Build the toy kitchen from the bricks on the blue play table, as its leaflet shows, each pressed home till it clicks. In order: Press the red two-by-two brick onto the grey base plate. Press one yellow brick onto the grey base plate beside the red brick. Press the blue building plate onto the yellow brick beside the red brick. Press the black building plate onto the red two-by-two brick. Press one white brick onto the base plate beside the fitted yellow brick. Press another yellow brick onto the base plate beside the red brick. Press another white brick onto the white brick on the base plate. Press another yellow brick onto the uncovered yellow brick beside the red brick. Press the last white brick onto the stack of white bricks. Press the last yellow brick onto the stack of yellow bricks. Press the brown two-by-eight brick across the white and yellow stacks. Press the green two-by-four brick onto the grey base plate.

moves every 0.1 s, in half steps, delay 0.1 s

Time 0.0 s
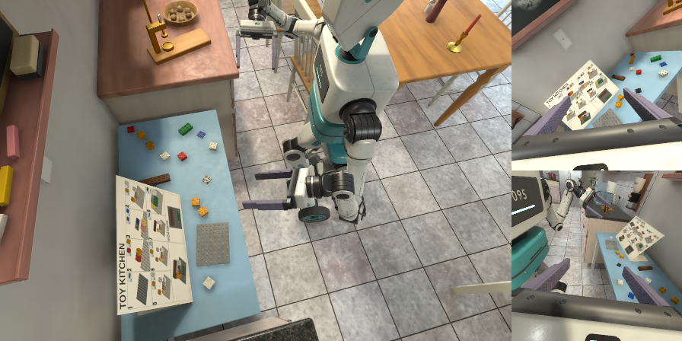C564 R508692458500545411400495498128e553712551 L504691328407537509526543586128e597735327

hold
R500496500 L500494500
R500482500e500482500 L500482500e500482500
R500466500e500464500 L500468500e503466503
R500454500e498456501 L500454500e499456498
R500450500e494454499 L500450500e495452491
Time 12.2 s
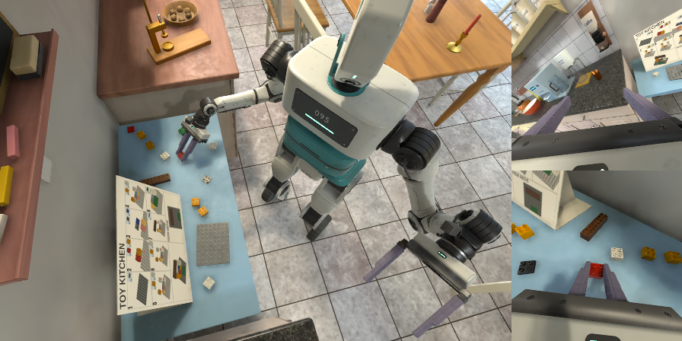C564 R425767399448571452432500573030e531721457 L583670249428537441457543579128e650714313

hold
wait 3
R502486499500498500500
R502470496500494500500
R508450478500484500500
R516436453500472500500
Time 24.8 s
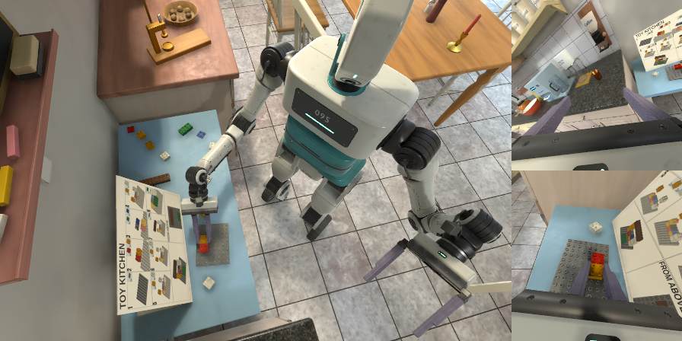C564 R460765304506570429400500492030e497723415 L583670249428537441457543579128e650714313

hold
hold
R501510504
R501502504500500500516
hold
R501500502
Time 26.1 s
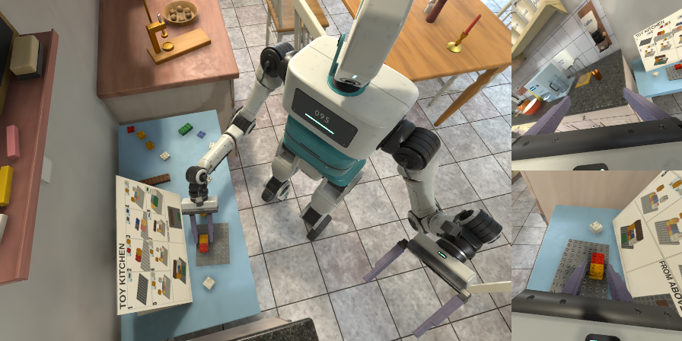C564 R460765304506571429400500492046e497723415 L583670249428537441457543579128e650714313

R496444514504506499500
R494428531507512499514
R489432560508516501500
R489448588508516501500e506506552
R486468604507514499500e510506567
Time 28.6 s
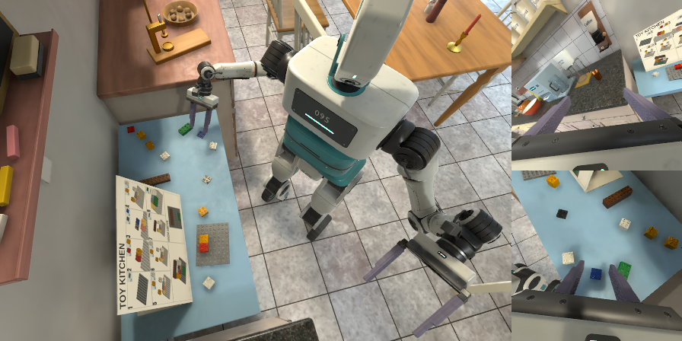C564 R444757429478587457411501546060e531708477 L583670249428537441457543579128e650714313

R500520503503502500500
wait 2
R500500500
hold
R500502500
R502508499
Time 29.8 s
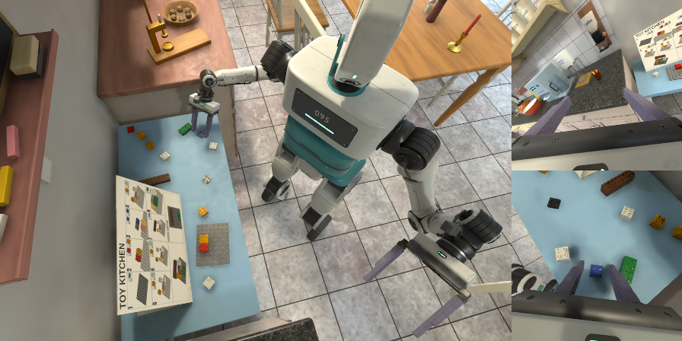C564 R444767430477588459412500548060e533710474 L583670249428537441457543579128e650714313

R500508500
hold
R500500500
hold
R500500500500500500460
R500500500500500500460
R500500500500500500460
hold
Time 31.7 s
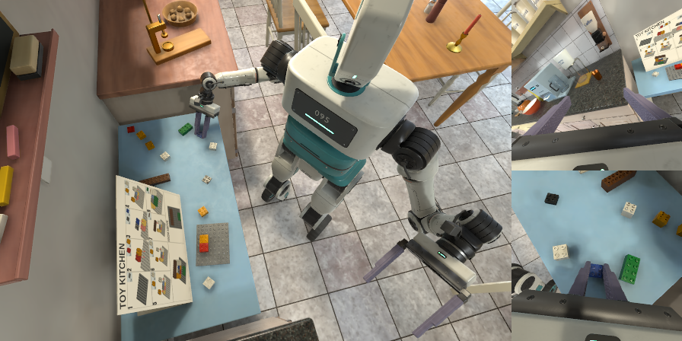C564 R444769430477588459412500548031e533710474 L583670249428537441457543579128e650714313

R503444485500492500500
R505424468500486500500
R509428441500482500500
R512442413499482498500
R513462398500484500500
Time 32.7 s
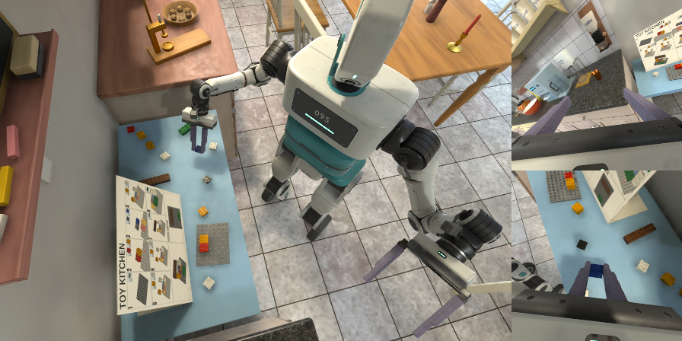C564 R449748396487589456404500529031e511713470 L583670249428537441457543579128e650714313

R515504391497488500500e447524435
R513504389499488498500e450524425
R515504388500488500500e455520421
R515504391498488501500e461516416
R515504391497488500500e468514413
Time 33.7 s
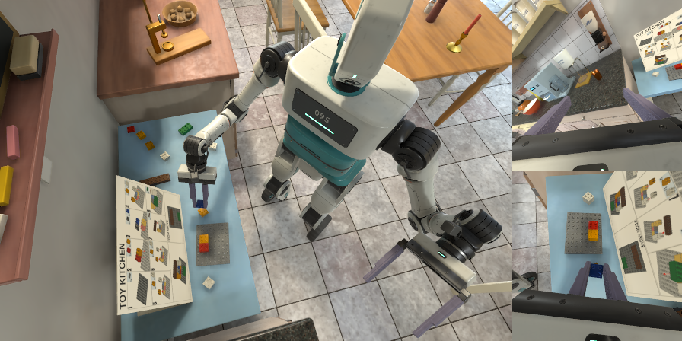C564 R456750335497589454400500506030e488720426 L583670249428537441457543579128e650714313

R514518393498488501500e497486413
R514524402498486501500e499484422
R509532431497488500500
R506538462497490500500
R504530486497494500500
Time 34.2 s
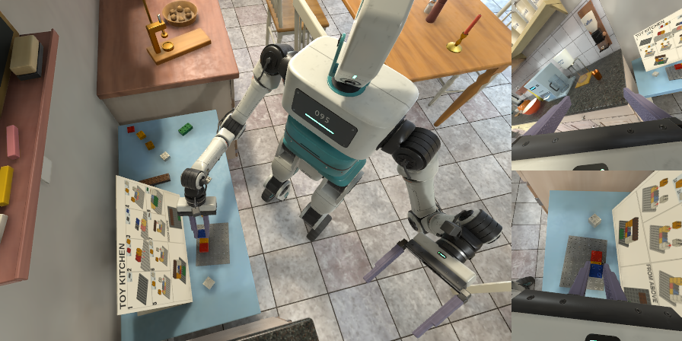C564 R460756306502589454400500494031e487716404 L583670249428537441457543579128e650714313

R502520499
hold
R500504500
hold
R500500500
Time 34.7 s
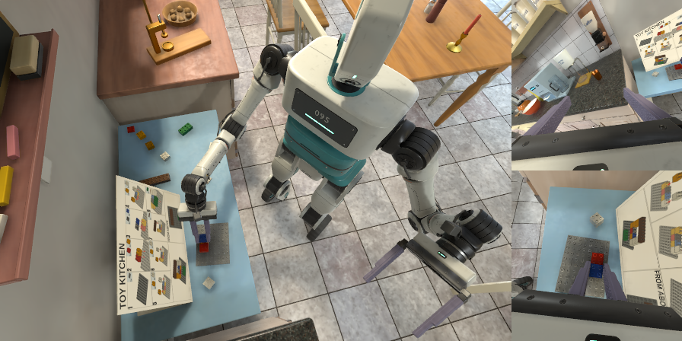C564 R460761304504588453400500492031e487716404 L583670249428537441457543579128e650714313

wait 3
R500502500
R500504500
R500504500
R502506499
R502510499
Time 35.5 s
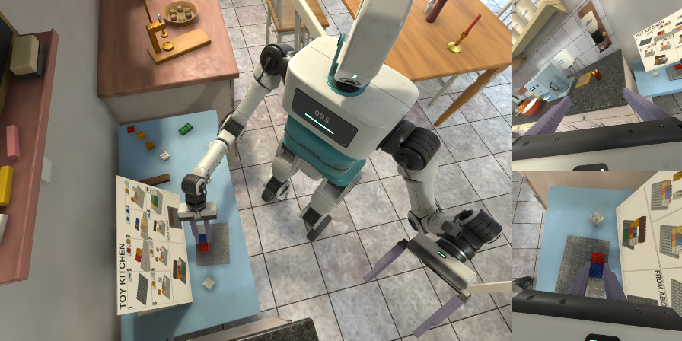C564 R460761304504588453400500492031e487716404 L583670249428537441457543579128e650714313

R500512500502500499500
R500520503503500500500
R500522503
R500520503503500500500
hold
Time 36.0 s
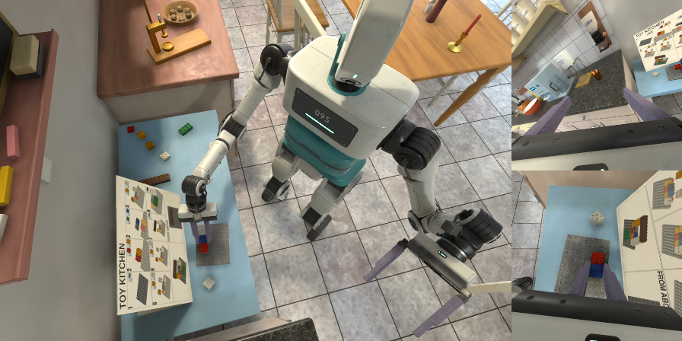C564 R460763304504588453400500492031e487716404 L583670249428537441457543579128e649714313

hold
R501512504
R501504504503500500515
R501502504
R500500503500500500500
hold
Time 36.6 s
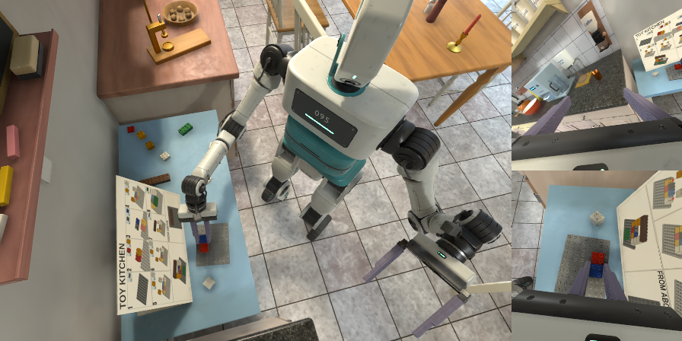C564 R460763304504588453400500492031e487716404 L583670249428537441457543579128e650714313

hold
hold
hold
hold
R502486499
R501472502500502500500
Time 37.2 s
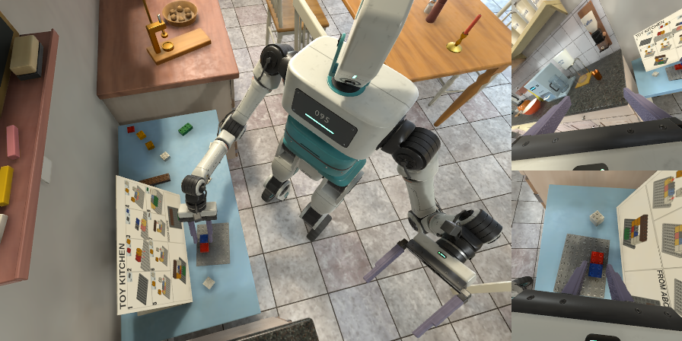C564 R460762304504588453400500492046e487716404 L583670249428537441457543579128e650714313

R497466513496512501500
R495466529490522500514e520522538
R495476561487526500500e531532567
R492484586487526500500e535532595
R492492602487524500500e538524608
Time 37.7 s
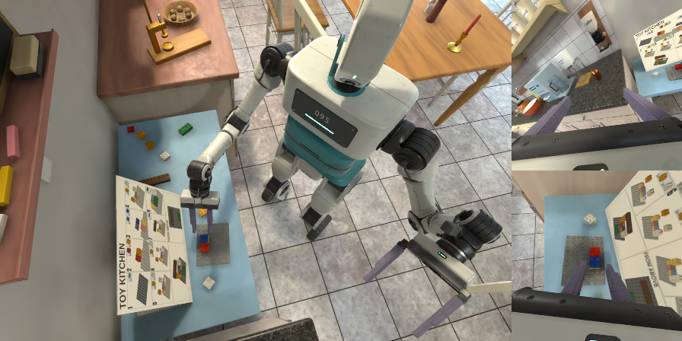C564 R459754314495584447400499508046e491720412 L583670249428537441457543579128e650714313

R492496609490520500500e541514611
R494500610493516501500e542504610
R494504610494516502500
R494506610494518502500
R494506610491518502500
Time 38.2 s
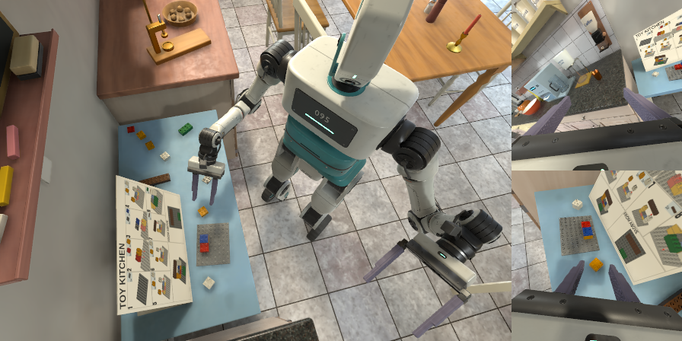C564 R458754344484579441404500526060e502723443 L583670249428537441457543579128e649714314

R493510606490522503500
R492516599490526503500e595474577
R492522573488528504500e599482544
R492524547489526506500
R494522525494516505500
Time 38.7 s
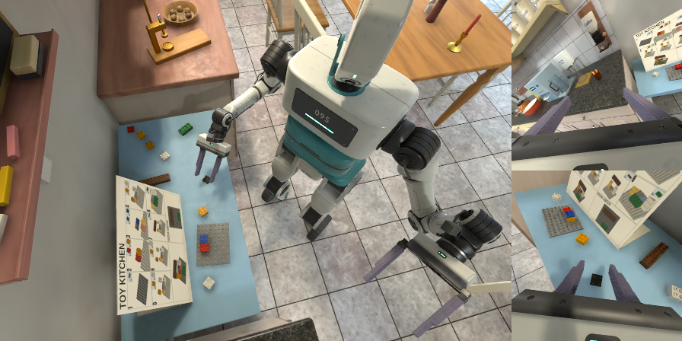C564 R456757369467572439412501547060e525717466 L583670249428537441457543579128e649714314

R499518508
R500510500
hold
hold
hold
R502508499500502500500
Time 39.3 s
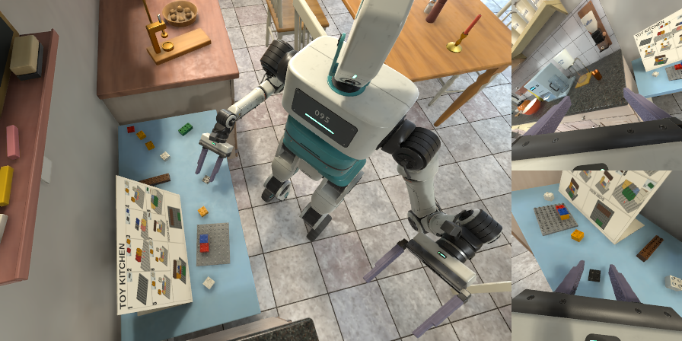C564 R455760371464570439414500551060e532716466 L583670249428537441457543579128e649714314

R502518499
R502528499
R502534499
R502530499
R500518500
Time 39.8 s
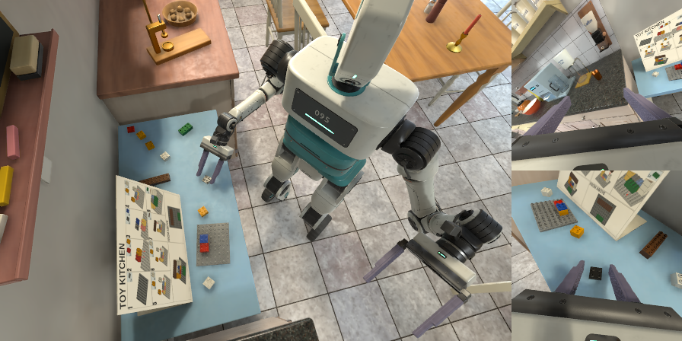C564 R455765371463570439415500552060e533717465 L583670249428537441457543579128e649714314

R500508500
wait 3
R500500500500500500460
R500500500500500500460
R500500500500500500460
hold
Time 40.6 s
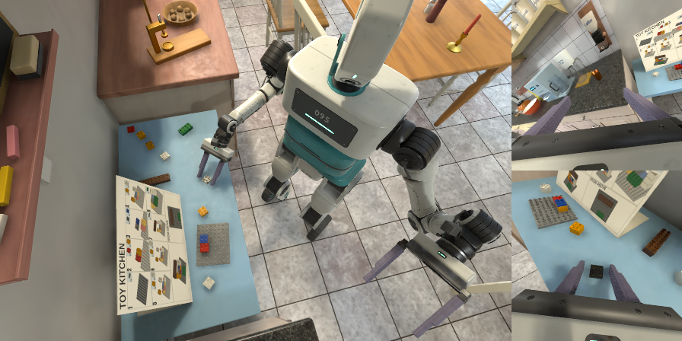C564 R456768370463570439415500552060e533717465 L583670249428537441457543579128e649714314

R500500500500500500460
R500500500500500500469
hold
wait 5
R500486500
R500468497500496500500
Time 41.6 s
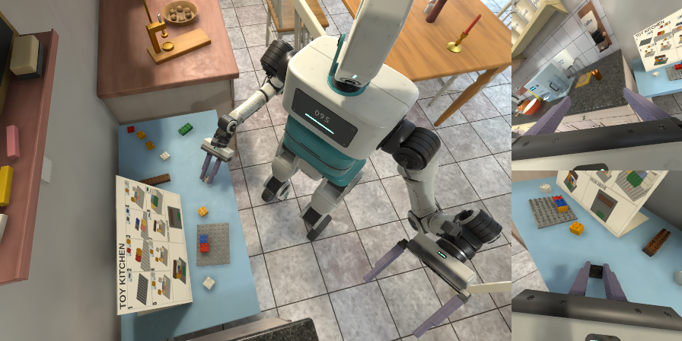C564 R456768370463570439415500552030e533717465 L583670249428537441457543579128e649714314

R502446486500486500500
R505428468500478500500
R506430441502474499500
R509442416502472499500
R507462400500474500500
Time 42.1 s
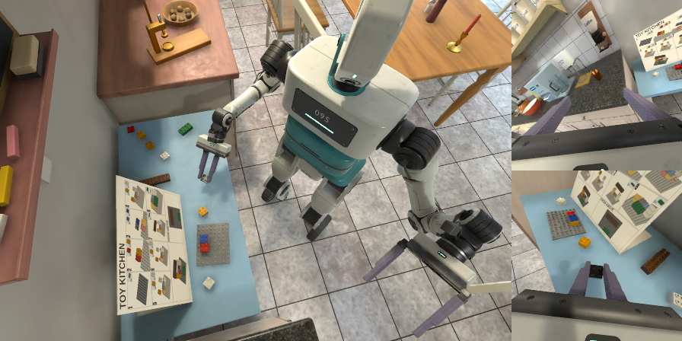C564 R457754363472571435408500540030e521717465 L583670249428537441457543579128e649714314

R507480394500478500500
R508492391497482500500
R508500391497482500500
R508506391500484500500
R505508391500486500500
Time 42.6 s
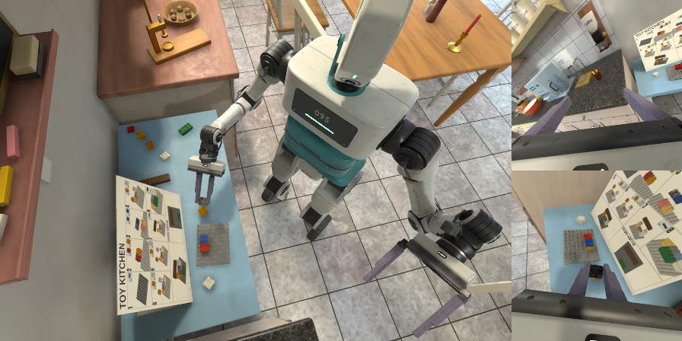C564 R458748334486571431402500520030e502723444 L583670249428537441457543579128e650714314

R506510393500486500500e476504404
R507514394498484501500
R509522396498482501500
R508528404499480498500
R507534435499480498500
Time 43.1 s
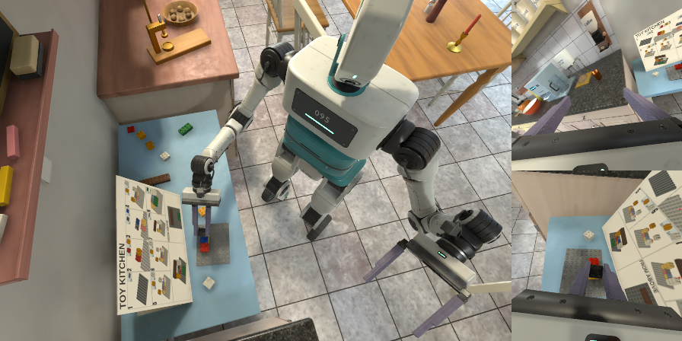C564 R460752305496571430400499504030e493722418 L583670249428537441457543579128e650714313

R505538468498482501500
R501530489
R500518497
R503510500
hold
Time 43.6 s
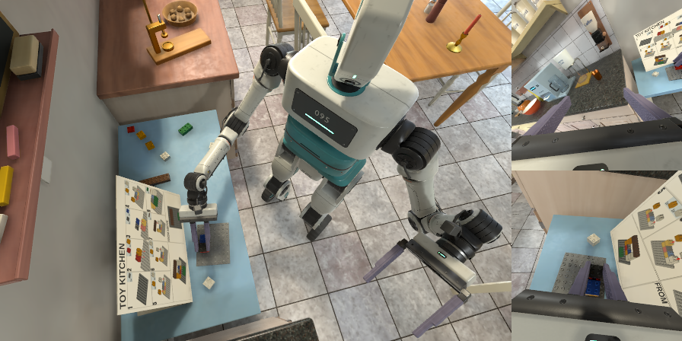C564 R461759295505571429400499492030e490720410 L583670249428537441457543579128e650714313

hold
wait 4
R501502502500498500500
R501504502
R500502503
R500502503
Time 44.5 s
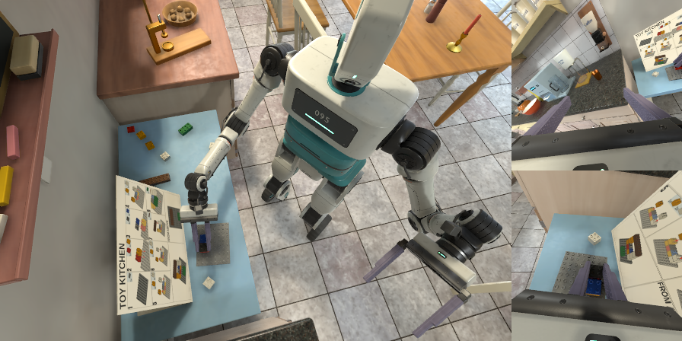C564 R461760296506571429400499492030e490720411 L583670249428537441457543579128e649714313

R500502503
R501504502
R500508500
R500512500502500499500
R500518500
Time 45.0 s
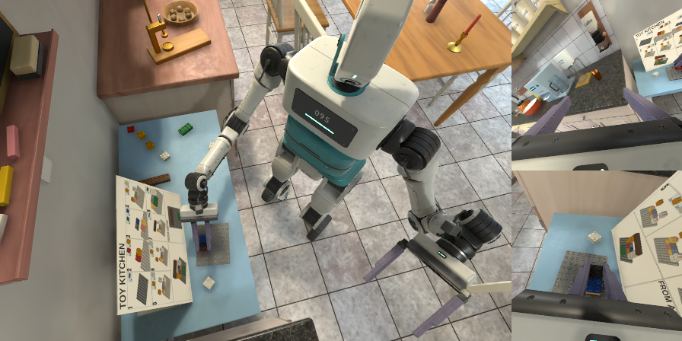C564 R461761296505570429400499492030e490720411 L583670249428537441457543579128e649714313

R501524502504500499500
hold
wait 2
R501510504503500500500
R501502504501500502515e507504499
hold
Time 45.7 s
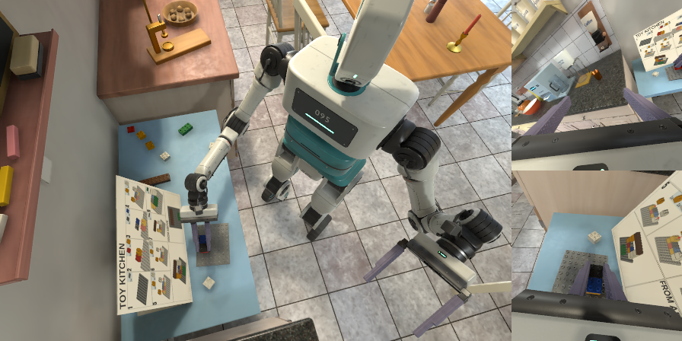C564 R461762296506570429400500492030e490720411 L583670249428537441457543579128e649714314

hold
R502500499
hold
hold
hold
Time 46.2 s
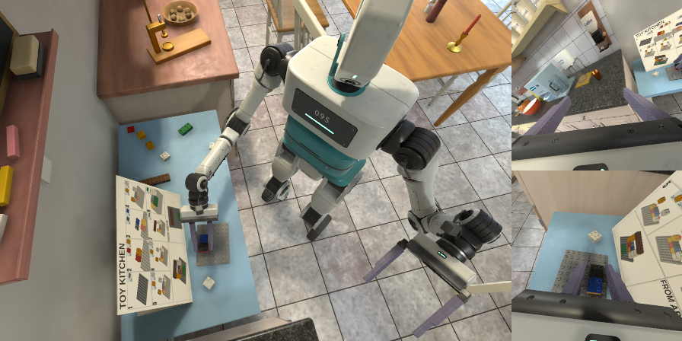C564 R461762296505571430400499492045e491720411 L583670249428537441457543579128e650714313

R500486500
R498470504
R497456528499504498500
R498452555499506498514
R500462582500506500500
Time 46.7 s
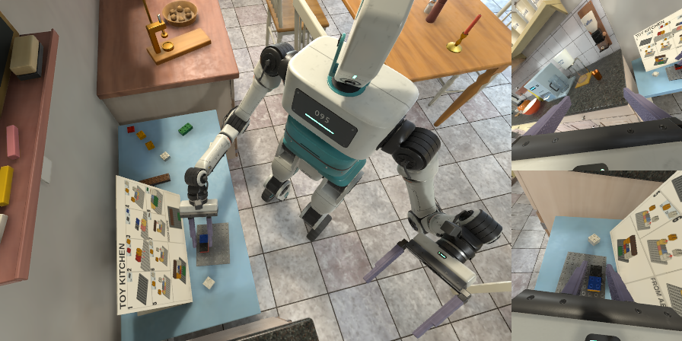C564 R461755300504570429400500494045e490720413 L583670249428537441457543579128e649714313

R499476601502506499500e511508591
R499486611502504499500e518504599
R501492610500504500500
R501496610500504500500
R499496611500504500500
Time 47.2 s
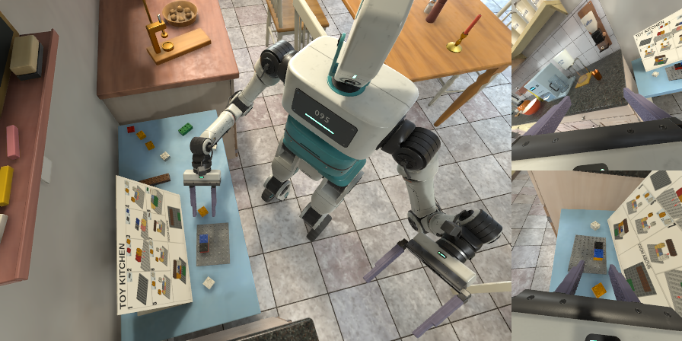C564 R461749328500571429400499499059e494721438 L583670249428537441457543579128e649714313

R499496611500504500500
R499496611500504497500e538468598
R499496611500506497500e545464592
R498498612500506500500e553460588
R496498611500506500500e558454582
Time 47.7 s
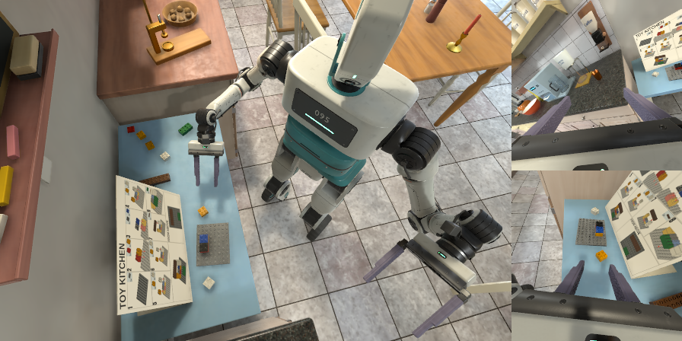C564 R461748359497571429400500504059e503713465 L583670249428537441457543579128e649714314

R498496609500506500500e562452571
R499498611e569454560
R498502612500504500500
R496506613500506500500
R496514611500506500500
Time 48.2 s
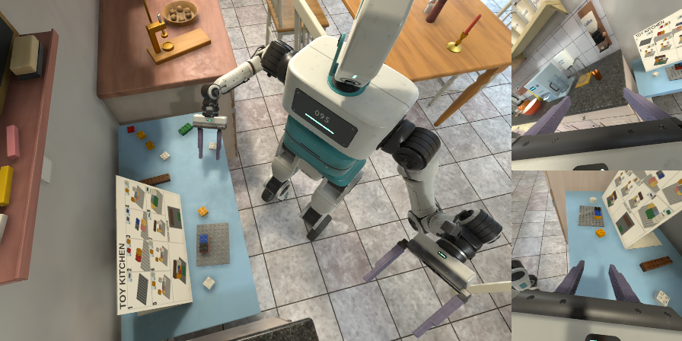C564 R461747389494570429400500509059e521701484 L583670249428537441457543579128e649714313

R497528605502506499500e563480511
R497542592502508499500e561508487
R498548561500508500500e546522478
R499546531500506500500e525518483
R499534511
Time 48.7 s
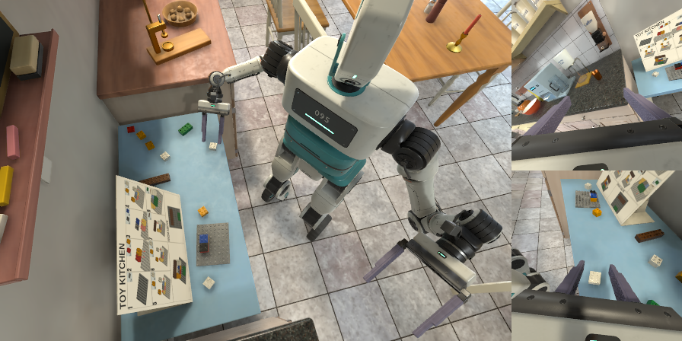C564 R461756412489570430401500515059e538699484 L583670249428537441457543579128e650714313

R500520503
R500510500
hold
hold
hold
R500514500
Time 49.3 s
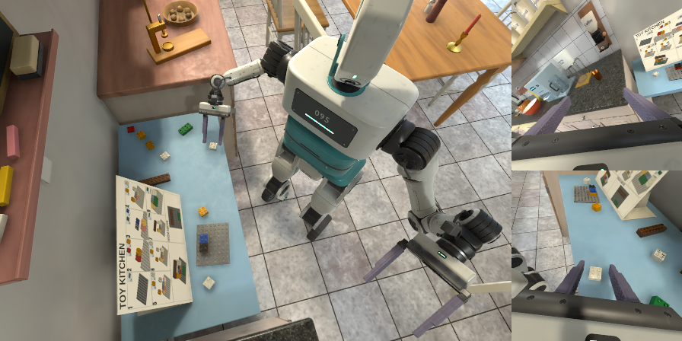C564 R461760413489570430401500516059e538700483 L583670249428537441457543579128e650714313

R501526502500502500500
R501530502
R500526500
R500514500
hold
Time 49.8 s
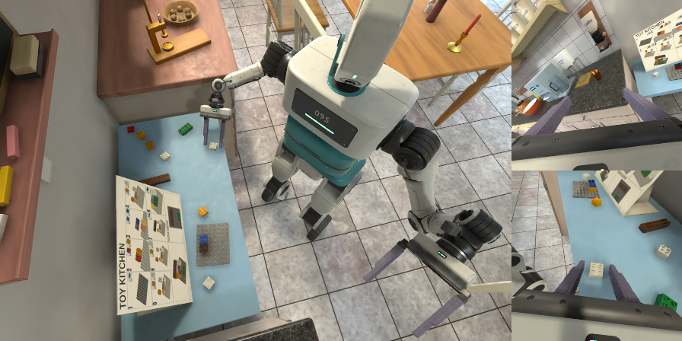C564 R461766413488570430401500516059e539702481 L583670249428537441457543579128e650714313

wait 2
R500500500500500500460
R500500500500500500460
R500500500500500500460
hold
R500500500500500500460
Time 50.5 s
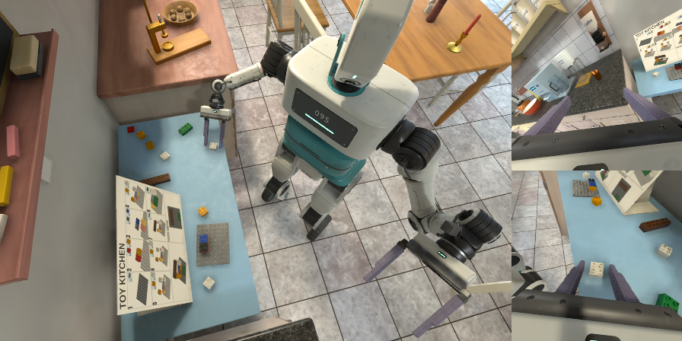C564 R461766413488570430401500517047e539702481 L583670249428537441457543579128e650714313

R500500500500500500464
hold
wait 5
R502488499
R499474493500498500500
R499466467500494500500
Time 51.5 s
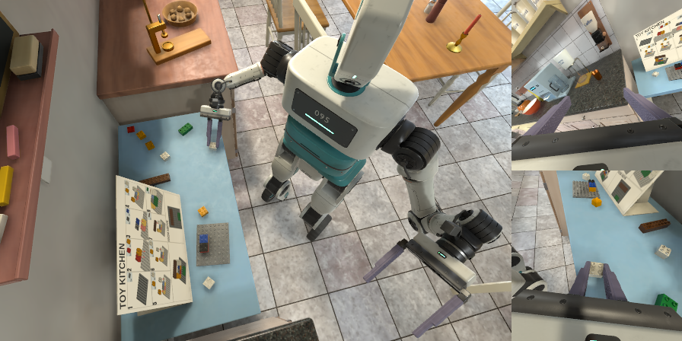C564 R461765413488571430401500517030e539702482 L583670249428537441457543579128e650714313

R501464438500492500500
R499470413500492500500
R498478402500492500500
R499486396500494500500e451536470
R500490395500496500500e452540459
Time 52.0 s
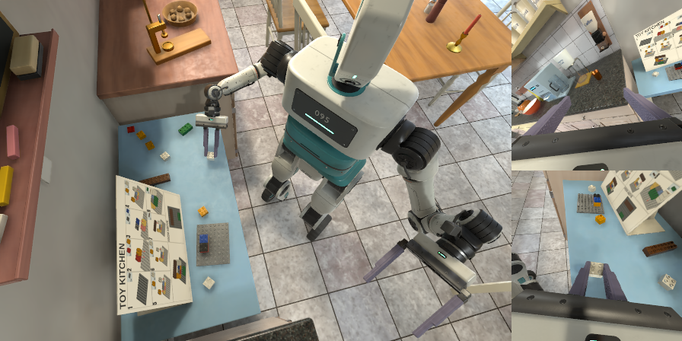C564 R461757392493571430400500509030e530704481 L583670249428537441457543579128e650714313

R499492396498496501500e448540455
R499494396498494501500e444538450
R500494398500494500500e444538440
R500494398500494500500e445536431
R499494396500492500500e448532426
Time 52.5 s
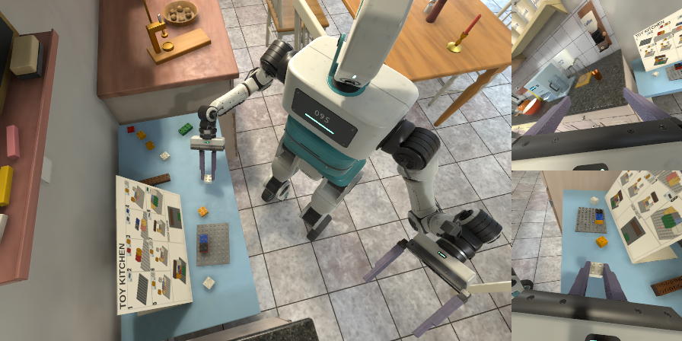C564 R460755363497571430400500504030e515715467 L583670249428537441457543579128e650714313

R499494396500494500500e453528420
R499496396500496500500e460526415
R499498396498496501500e465522412
R501498396498494501500e469514410
R500502398500494500500e471508410
